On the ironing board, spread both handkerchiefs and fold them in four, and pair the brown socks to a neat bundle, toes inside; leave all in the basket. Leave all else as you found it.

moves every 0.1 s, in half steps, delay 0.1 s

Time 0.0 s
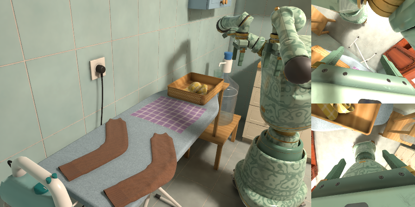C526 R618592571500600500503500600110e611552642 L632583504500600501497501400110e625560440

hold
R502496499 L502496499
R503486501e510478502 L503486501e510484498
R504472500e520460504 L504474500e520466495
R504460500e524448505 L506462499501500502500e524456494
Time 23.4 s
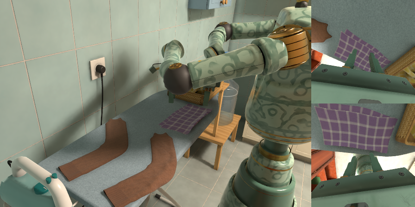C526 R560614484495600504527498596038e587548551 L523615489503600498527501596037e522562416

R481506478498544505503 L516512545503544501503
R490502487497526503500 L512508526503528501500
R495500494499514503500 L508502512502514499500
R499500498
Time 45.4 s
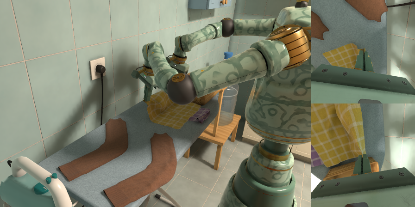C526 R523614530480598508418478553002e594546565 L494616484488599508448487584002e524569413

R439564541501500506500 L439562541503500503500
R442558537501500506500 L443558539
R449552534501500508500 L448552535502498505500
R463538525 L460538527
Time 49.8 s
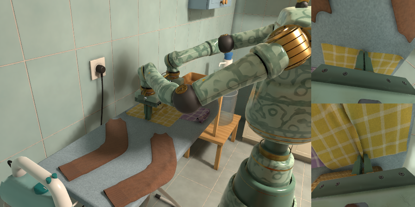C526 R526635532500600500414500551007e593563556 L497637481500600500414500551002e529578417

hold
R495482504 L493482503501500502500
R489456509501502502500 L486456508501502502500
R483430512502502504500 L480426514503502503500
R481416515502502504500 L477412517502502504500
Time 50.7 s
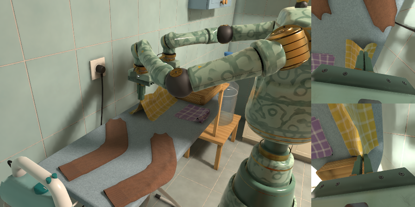C526 R518611538497600502415496553007e590552557 L487612487497600502415496553002e523567422

R457434531502502504500 L450438536
R459446530 L453450532502502504500
R469470523 L463472525
R488522508 L483524512
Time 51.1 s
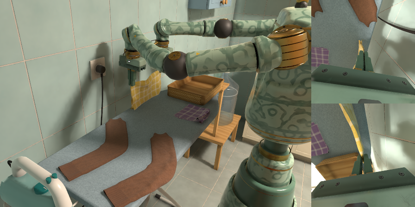C526 R509598545495600503416495554007e585543546 L477600495495600503416494554002e522557435

R510568493 L508568494500500500500
R531580482500500500500e524546568 L532580479499500498500
R549570471499502498500 L548570470
R562562461 L559562460498500496500
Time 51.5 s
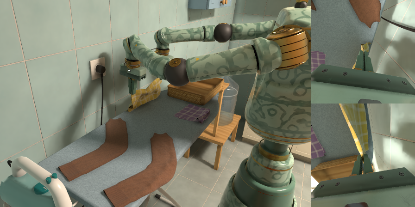C526 R512611543496600503416495554007e585548547 L480613493495600503416495554002e523562434

R565558455497500497500 L563558456
R565558455 L564558458498500496500
R564558458498500496500 L564558458498500496500
R562552461498500496500 L561552459498500495500
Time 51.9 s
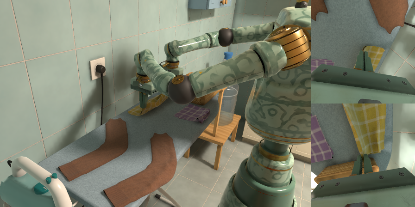C526 R525624534497600502416496554007e593556560 L493626484497600502416496554002e526572420

R556546464496500495500 L554546465
R542534472 L540536473497500497500
R530524480498500496509 L530526480497500497514
R522512486 L522512486
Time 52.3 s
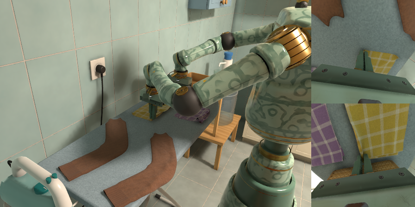C526 R536632527499600500416499554007e597561564 L503634478499600500416499554002e529577411

R518504487499500498509 L518504487499500498510
R519500489 L519498489
R519498489500500500504 L518498487500500500504
R518498487e501492508 L517498488
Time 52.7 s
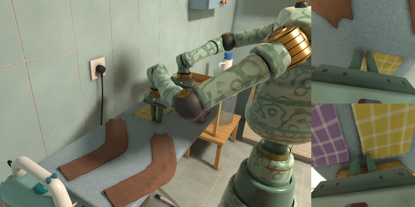C526 R540634525500600500416500555024e598562565 L507635475500600500416500554024e530578407

R515492489500502500500 L516490491500502500500
R510476493500508500500 L507464497500510500500
R501456497500522500500 L493436508500522500500
R494442496501544502500 L474428529499544498500e482474537
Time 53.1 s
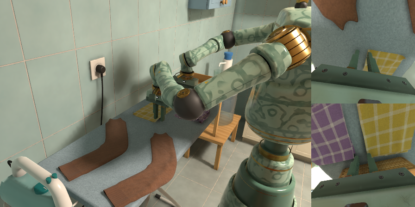C526 R542630523500600500419499558024e598560567 L509630474499600500419499559024e529577405

R487436491502562504504 L455436547499562498504
R479440483500570504500 L441450559500570500500
R468448473499570503509 L436462566501570502508
R459462463499570503500 L439472574501570502500
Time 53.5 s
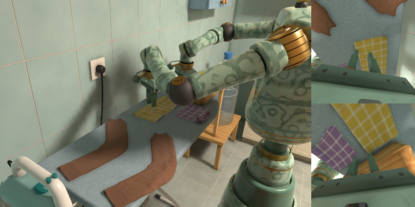C526 R539618520498600501452498588033e596550566 L499618484501600499452501588032e525571416

R453478455500572504504 L446478579501572502505
R454492451500572504500 L463488587503572501500
R460498455500564504500 L481496585503564501500
R476500471500538504500 L493498553502538504500e508468558
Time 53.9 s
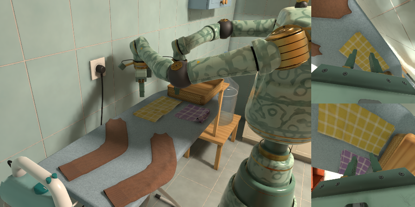C526 R529614510497600502503498600037e588545555 L489615501503600499503501600037e526566439

L497498519e492466510
Le483468488
Le485468487
R500498500500500500500 L500500500500500500500e488466492
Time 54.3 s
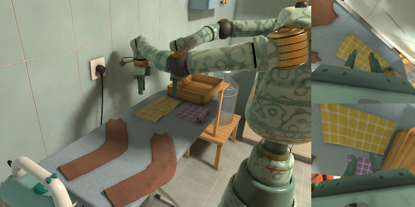C526 R527614508496600503514498599037e586545550 L488615506502600498514501599037e526559446

L500498500e489464496
Le492464497
R499500498500504500503 L502498504500502500503e497464503
R486504484499526503500 L511504534502526499500e514482540
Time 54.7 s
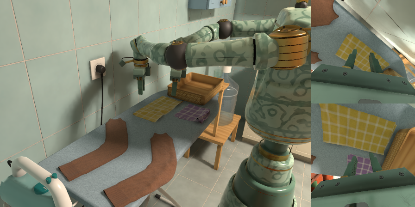C526 R527614508496600503514498599037e586545550 L488615506502600498514501599037e524552445

R472508467498552505500 L520512568502552499500
R472506467498556505500 L522514567500556500500
R500500500500500500500 L500500500500500500500
R512496512 L492492473
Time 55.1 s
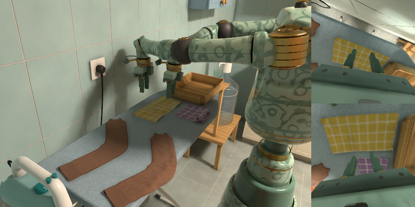C526 R523615503495600503542499591040e584545542 L491617517503600498542501591040e530550458

hold
hold
hold
hold
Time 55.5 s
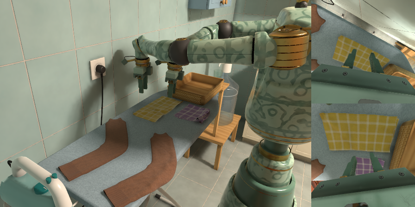C526 R524615505495600503532499595040e584545545 L490616513503600499532500595040e527550454

R503498497 L502498495 B501501499
R506498495500498500500 L505498491500498500500 B502503496
R509500491500496500500 L508500488500496500500 B504506491
R510500489500494500500 L510500482500494500500 B505509487
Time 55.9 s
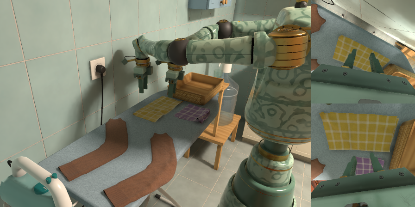C526 R524615505495600503532499595040e584545545 L490616512503600499532500595040e526550453

R513500485500494500500 L512500477500494500500 B506511485
R515498484500494500500 L513498476500494500500 B507511484
R516498486500494500500 L512498479499494498500 B507510484
R511500491500494500500 L510498484499494498500 B506509486
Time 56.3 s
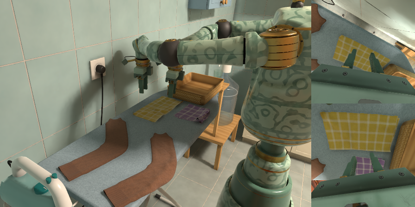C526 R524615504495600503532499595040e584545546 L490616512502600499532500595040e518550448

R510500493 L509500487 B505507489
R508498494500498500500 L507498490500498500500e494492487 B503505494
hold
R502498499
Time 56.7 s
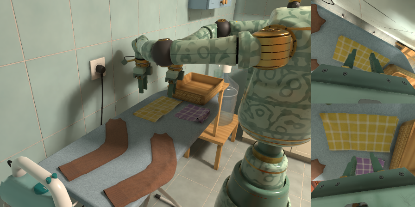C526 R524615505495600503532499595040e583544547 L489616512503600498532501595040e512550446

hold
L502500499
hold
hold
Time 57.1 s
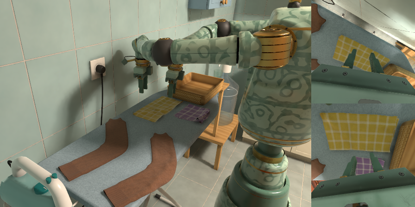C526 R524615505495600503532499595040e583544547 L490616512503600498532501595040e512549446

hold
R491530491500510500500 L512512503500508500500
R484560483501518502500 L523526507500514500503
R484574485499522503500 L528532509500516500500
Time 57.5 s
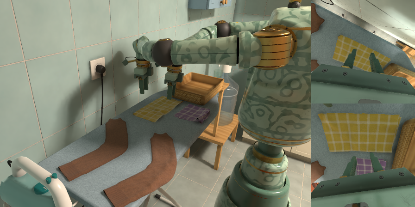C526 R523619503495600503537499593040e583546545 L491618513503600498536501593040e512550446

R489572490499522503500 L527530507500518500500
R496562495501516502500 L530530508500518500500
R501546497501510502500 L527530507500516500500
R502526499499506503500 L521530502
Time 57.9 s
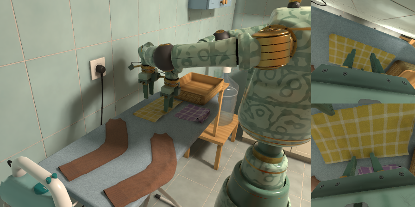C526 R521633501495600504549499587040e582555538 L497625515503600498547501588043e513554448

R500512500499504503486 L514524498
R500506500500504500500 L509514496
R501506497500504500490 L503506497
R501506497500504500490 L499502498
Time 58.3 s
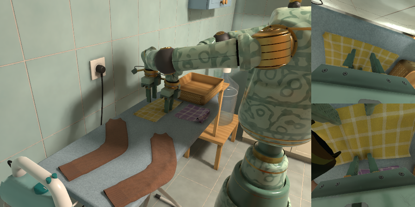C526 R521635502494600504552500586023e582557537 L500629514503600498549501587043e514557448

R501506497498506501490 L501500497
R501506497498506501491 L501500497
R501506497498504501493 L501502497
R506498493500502500495
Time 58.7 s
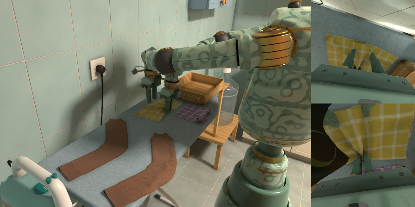C526 R521635502494600504555500584008e582557537 L500629514503600498549501587043e514557447

R511492491
R512488492 L500498500
R512488492
R508492494
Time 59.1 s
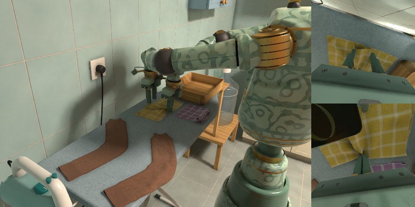C526 R523633500494600504555500583002e582556539 L500630514503600498549501587043e514557447

hold
hold
hold
L504504498500502500517
L504510498
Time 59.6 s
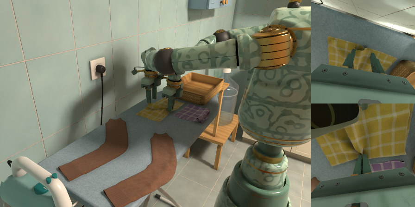C526 R523633500494600504555500583002e582555539 L500630514503600498549501587043e514557447

L504518498
L502526499
L502528499
L500524500
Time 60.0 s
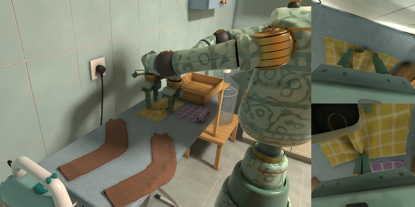C526 R523633500494600504555500583002e582555539 L501634514503600497550501587060e515560447

L500516500
L502510499503502501480
L502506499503504501500
L500506500500506500490
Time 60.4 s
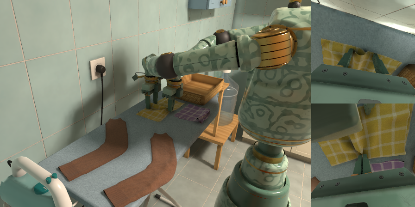C526 R523633500494600504555500583002e582555539 L501637514502600498551501586043e516562448

L501504502499506498490
L500506500502504499490
L502504499502504499490
L502504499502504499490
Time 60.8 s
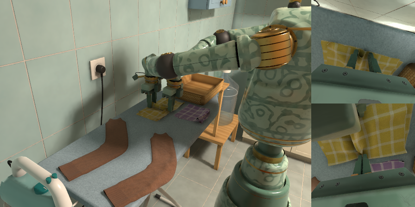C526 R523633500494600504555500583002e582555539 L501637514502600498554500584035e516562448

L502502499501504497490
R501498502 L500496500501502497490
R500492500 L501484502500500500490
R500486500 L500474500500500500494
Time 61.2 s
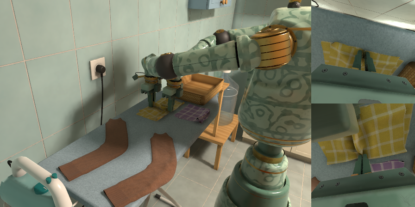C526 R523632500494600504555500583002e582555539 L501636514503600498555500583010e515562448

R502488499 L502478499500500500495
R502494499
hold
hold
hold
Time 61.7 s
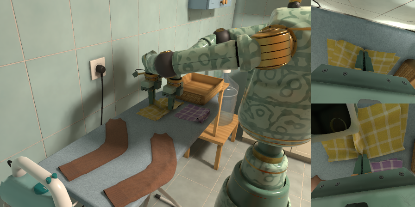C526 R523631500494600504555500583002e582554540 L501633514503600498555500583003e515560447

hold
R498476495498500501500 L498474495
R493450490496500502500 L496448491498500501500e486464489
R491426484 L493426484496500502500
R487416477497500503500 L490416478496500500500
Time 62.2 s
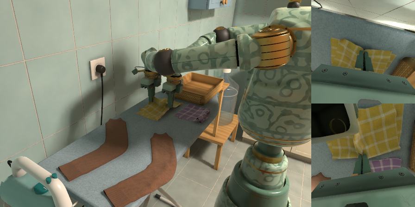C526 R522626499494600503555501583002e582551540 L500628513503600497555501583003e513556446

R483410472 L483410472496500500500
R479410468496498502500 L481410467496498500500
R475414463 L478412462496498502500
R476428462498500501500 L477424464496500502500
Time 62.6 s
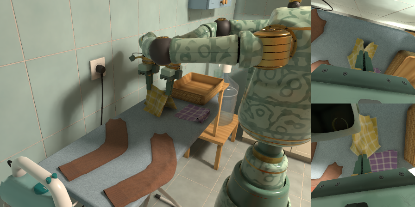C526 R519607493492600501555504584002e580541538 L497610508502600495555503584003e510546440

R488490479 L489488481
R504554505 L504554505499500498500
R519582533502500499500e510536531 L519582533
R532574551 L532574551501500497500
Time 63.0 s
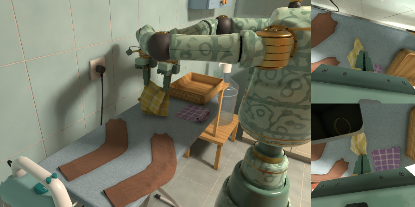C526 R517604489492600500555504584002e579540533 L494606503502600494554504584003e509544438

R542562560502500499500 L542562560
R546558563 L547556564e532530560
R547556564501500497500 L545554565504500500500e533530564
R545554565 L543554566e539530562
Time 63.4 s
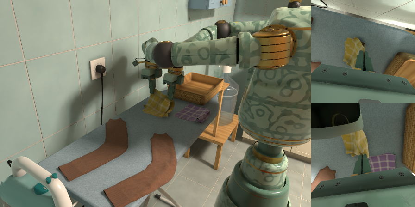C526 R524619501492600501555503584002e583546546 L502620516503600494555503584003e514552450

R542550560504500498500 L541552561504500498500
R539546553 L538546555
R531536543 L531536543
R523524531501500497514 L522524534504500500513
